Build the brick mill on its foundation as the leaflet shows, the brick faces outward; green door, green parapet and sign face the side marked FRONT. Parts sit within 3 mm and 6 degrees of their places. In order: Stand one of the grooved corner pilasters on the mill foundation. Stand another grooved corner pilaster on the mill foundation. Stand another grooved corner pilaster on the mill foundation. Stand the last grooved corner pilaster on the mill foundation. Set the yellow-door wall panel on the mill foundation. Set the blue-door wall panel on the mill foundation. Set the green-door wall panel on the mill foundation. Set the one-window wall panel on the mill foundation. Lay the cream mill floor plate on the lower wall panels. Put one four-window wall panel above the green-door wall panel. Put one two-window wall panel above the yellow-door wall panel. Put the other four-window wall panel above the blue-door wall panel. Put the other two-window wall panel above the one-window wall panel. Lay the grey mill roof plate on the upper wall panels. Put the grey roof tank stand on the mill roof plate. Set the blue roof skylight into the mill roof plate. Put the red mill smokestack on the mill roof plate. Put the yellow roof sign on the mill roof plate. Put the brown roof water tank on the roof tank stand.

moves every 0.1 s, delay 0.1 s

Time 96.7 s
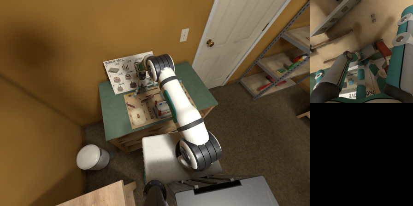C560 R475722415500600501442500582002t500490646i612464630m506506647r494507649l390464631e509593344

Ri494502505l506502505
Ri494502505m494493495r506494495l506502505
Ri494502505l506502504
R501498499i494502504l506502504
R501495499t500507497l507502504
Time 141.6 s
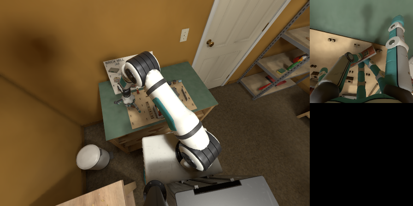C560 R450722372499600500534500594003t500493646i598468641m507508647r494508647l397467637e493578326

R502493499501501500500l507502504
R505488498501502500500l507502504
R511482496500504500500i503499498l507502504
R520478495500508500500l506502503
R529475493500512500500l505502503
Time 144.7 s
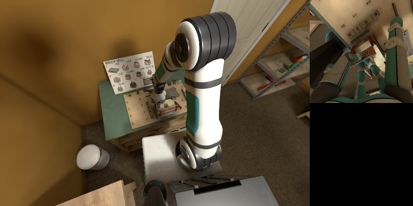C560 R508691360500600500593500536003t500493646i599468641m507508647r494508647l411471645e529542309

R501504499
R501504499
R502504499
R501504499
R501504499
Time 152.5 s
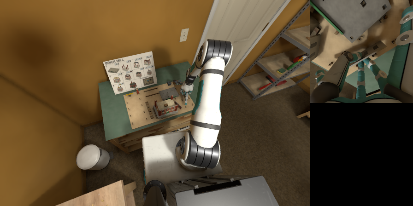C560 R568721404500600501596500528004t500491648i613464629m507508648r493508650l387463629e558576345

Rt500504497i499500501m496496497r504495495l500501500
Rt500508495i497501503m495494494r506493492l503501503
Rt500510495i494502505m494494493r507493493l506502506
Ri494502505l507502506
Rt500507496i494502505m494493494r506493494l507502506
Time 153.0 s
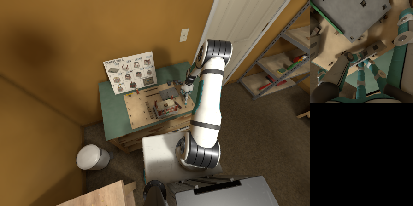C560 R567722404500600501596500528002t500492646i608465633m506507648r494507648l393465635e558576345

Ri494502505l506502505
Ri494502504m495494495
Ri494502504l503501502
Ri493502504
R500497499i493502504m494493495
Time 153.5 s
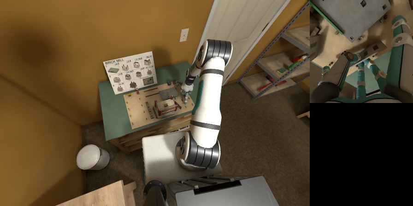C560 R568722404500600501596500528003t500492646i599468640m506508647r494508648l402468641e558576345

R500493499i493502504l499500499
R497487497500497500500
R492480494500492500500i495502503
R484473491500485500500
R477469487500478500500
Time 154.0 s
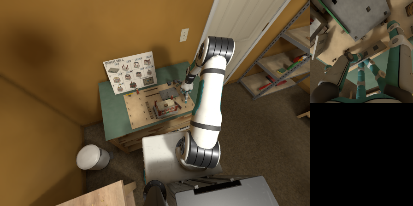C560 R564714402500600501592500539003t500492646i591471644m506508647r494508648l405469643e556569341

R472467484500472500500
R469467482500469500500
R468467481499468500500
R468467481499468500500
R467469481500468500500
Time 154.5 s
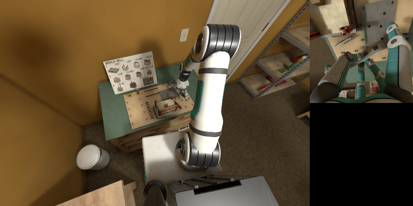C560 R548696393500600501557499582003t500492646i590471645m506508647r494508648l405469643e547554329

R467471481500467500500
R467476480499467500500
R466482480499467500500
R467490480499467501500
R468496482499468501500
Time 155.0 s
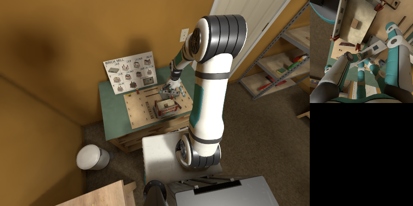C560 R530686382500600501499499600003t500492646i590471645m506508647r494508648l405469643e539545317

R473501484500472500500
R479504487500478500500
R487505491500486501500
R494506495500493501500m494494495r507492494
R499505498
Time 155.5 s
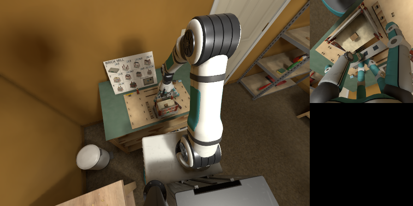C560 R520688376500600501465499594003t500492646i590471645m506508647r494508648l405469643e535545315

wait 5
R502499499
hold
R502499499
hold
hold
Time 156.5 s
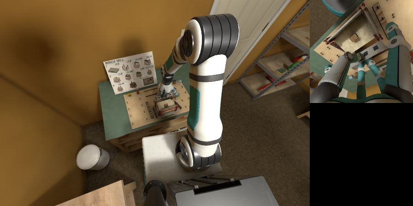C560 R520689376500600501465499594003t500492646i590471645m506508647r494508648l405469643e535545316

hold
R501500499
R501501499502499500500m495494496
R502501500503499501500
R502501499
R502501499
R501502499501500500500
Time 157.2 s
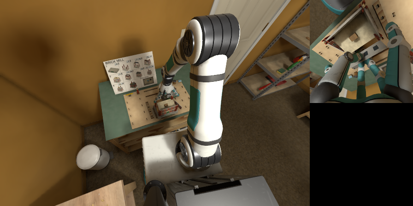C560 R520690376499600503464497593003t500492646i590471645m506508647r494508648l405469643e535545316

R501503499
R501504499
R501504499
R501505499
R501505499
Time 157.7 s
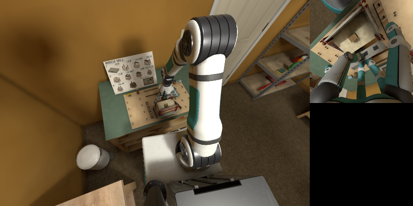C560 R520692377499600504464496593003t500492646i590471645m506508647r494508648l405469643e535546317

R501505499
R501504499
R501504499t501507496m495495496r508492493
R501503499
R501502499t501507496m494493495r507492494
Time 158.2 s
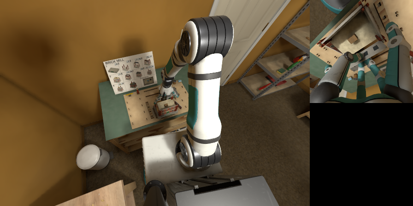C560 R520695376499600504464496593003t500492646i590471645m507508647r494508647l405469643e534547319

R501501499
hold
hold
hold
R501501499
R501504499
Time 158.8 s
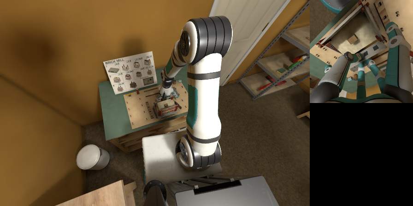C560 R520696376499600504464496593003t500493646i590471645m506508647r494508647l405469643e534548320

R502508499
R502510500
R501512500
R501511499500501501500t501506496m493493494
R501508499
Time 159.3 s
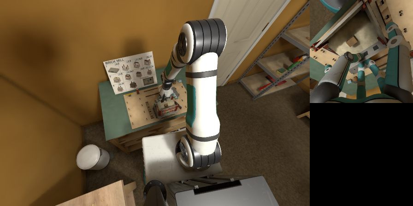C560 R521701376499600504465496594003t500493646i590471645m506508647r494508647l405469643e533551324

R501505499
R501503499
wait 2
Rt501506497m492493495r506492495
hold
Rt501506497m495493496
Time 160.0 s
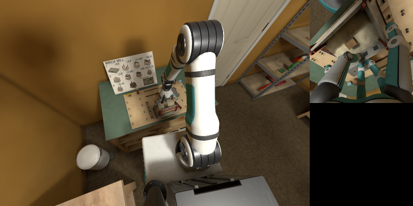C560 R521703376498600504465496594003t500492646i590471645m506508647r494508648l405469643e533552325

Rt501505498m496495497r505494496l496499498
Rt500502499m499498499r502498499l499500499
R501499499t500500499m500501500r500501500l501500500
Rt500499500
Rm500501499r499500499l503501502
Rt500499500m500501499r499500499l501500501
R501498500t500496499i504499498m501502499r498503499l499500500
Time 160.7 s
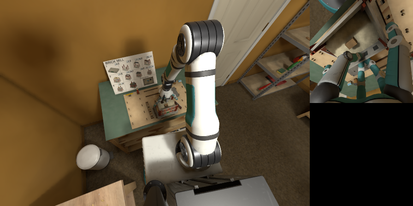C560 R521703376498600504465496594006t500491646i590471645m507509648r493509648l406469644e533552325

R501495500t500492500i510496494m503505500r497505500l491497494
R501491499i515495491m503504500r497505500l487496491
R502485499500498500500t500496501i515495490r498503500l491497493
R504479499500496500500i513496491l489497491
R508477498500490501500i508497493r500500499
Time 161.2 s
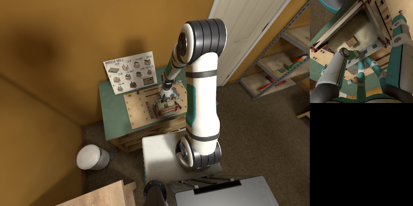C560 R521698376498600504463496593019t500483646i605466636m510514647r489514647l397466638e534548321

R513480497500481501500i505498495
R519487497500472501500l493498494
R523493497500465502500l496498496
R525497497500462502500i501500499l496498496
R525498497501462502500
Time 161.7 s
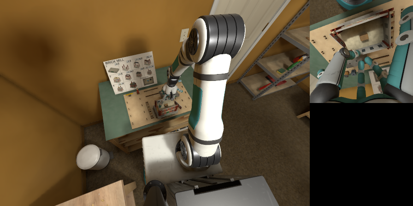C560 R529691376494600502426494567019t500483647i612463629m510514647r490514646l389464631e541545317

R525499496502462503500i501500500
R525501495503461503500
R525503496503461503500
R525505496503462503500
R525508496504462503500
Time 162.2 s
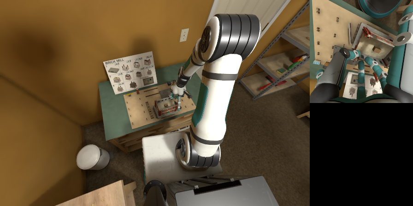C560 R542692374488599500401488502019t500483647i613463629m510514647r490514646l388463630e548546318

R524515496504462503500
R523522497504464503500
R519530497504470502500
R514535497504478502500
R509532498503486501500
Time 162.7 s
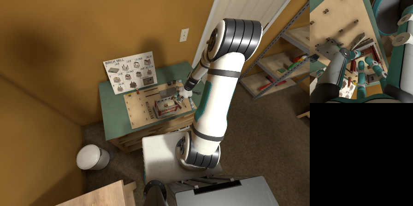C560 R553704373483599497419485444019t500483647i613463629m510514647r490514646l388463630e556554328

R505526498501493500500
R502518498
R500510499
R500503499501500500500
R500500499
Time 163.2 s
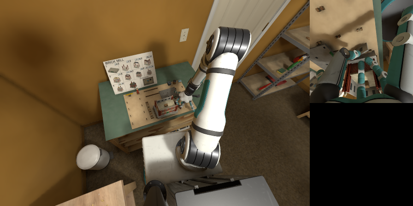C560 R555715373483598497425485436019t500483647i613463629m510514647r490514646l388463630e558560333

hold
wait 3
R499500499
hold
R500499499
hold
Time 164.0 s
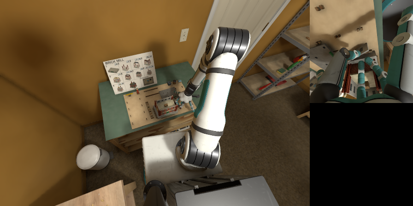C560 R554715373483598498425485436019t500483647i613463629m510514647r490514646l388463630e558560333

hold
R500502499
R500506499
R500510499
R500512499
R501510499
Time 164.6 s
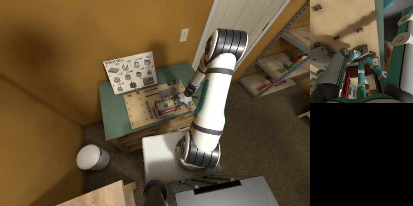C560 R554719373483598497425485436019t500483647i613463629m510514647r490514646l388463630e558563336

R501508499
hold
hold
hold
Rt500504500m497497500r502498501l499500499
Rt500505500m496495500r503497501
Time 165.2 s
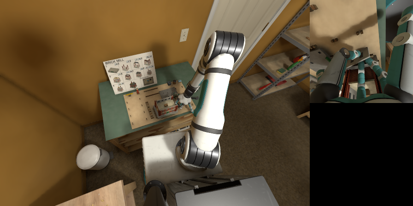C560 R555721373483598498425485436019t500483647i613463629m510514647r490514646l388463630e559565337

Rt500505500r503496500
Rt500505500m496495499r504495499
Rt500505500m496495499r504495499
Rt500505500m496494502r504495500
Rt500501500r504495501
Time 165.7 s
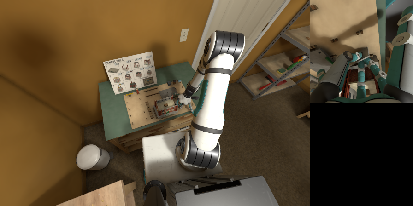C560 R555721373483598498425485436005t500490647i613463629m506508648r493509647l389464631e558565337

Rt500503498m497497496r503497498
Rt500506496i498500501m495494493r504495495l500500499
Rt500510494i495502505m494493491r506494493l503501503
Rt500509495i494502505l506502505
Rt500508496i494502505m494493494l506502505
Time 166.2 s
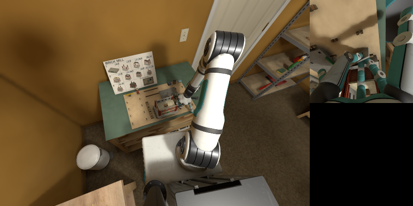C560 R555721373483598498425485436002t500492646i610464632m506507648r494508647l392465634e559565337

Ri492503507l506502504
Rt500507496i495501503l505502504
hold
R500497499i498501501l505501503
R500493499i494502503l502500501
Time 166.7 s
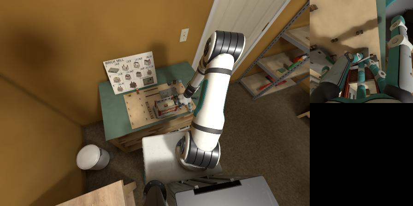C560 R555721373483598498425485436003t500492646i600467640m506508648r494508647l399467639e558564337

R500486499
R500479499500501500500i494502504m494493495l502501501
R500472499499505500500i494502503
R498468500498511499500
R497468501496518498500i498501501l504501502
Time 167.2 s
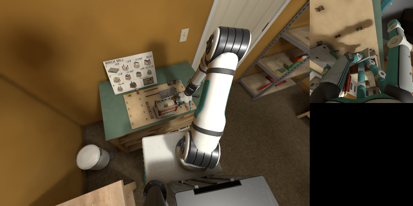C560 R554711373483598498421485440003t500492646i591470644m506508648r494508647l404469642e557556330

R496470500495525498500i499500500
R495472500494531498500
R495473500494535497500l503501501
R495474500494536497500
R494476500494536497500l503501501
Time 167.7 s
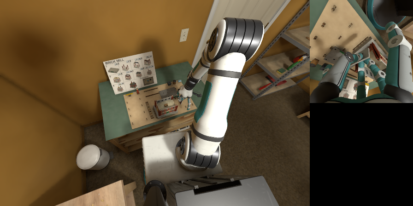C560 R552696373486599497402486490003t500492646i589471645m506508648r494508647l408470644e553547320

R494481501494536497500
R495486501495536497500
R495491501495537496500
R494494500495537496500
R494496500496536496500
